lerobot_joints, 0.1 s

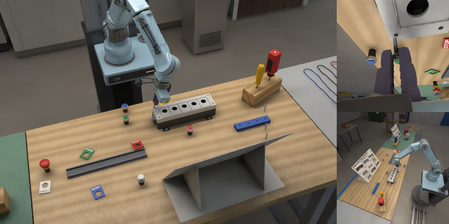R joints -4 35 10 98 -43 67 -81, 567 47 107, -6 -27 -96, 100 -1 -6, 8. Torso joints 507. Base. Camera 1671 -258 1170, -67 22 -70, 33 94 -2
{"j1.pos": -3.6, "j2.pos": 35.0, "j3.pos": 10.5, "j4.pos": 97.6, "j5.pos": -43.1, "j6.pos": 67.4, "j7.pos": -80.6, "grip.pos": 11, "t1.pos": 507.1, "forward.pos": 0.0, "left.pos": 0.0, "turn_left.pos": 0.0}

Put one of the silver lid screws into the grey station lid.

{"j1.pos": -3.6, "j2.pos": 35.2, "j3.pos": 10.4, "j4.pos": 97.8, "j5.pos": -43.1, "j6.pos": 66.9, "j7.pos": -80.3, "grip.pos": 0, "t1.pos": 507.2, "forward.pos": 0.0, "left.pos": 0.0, "turn_left.pos": 0.0}
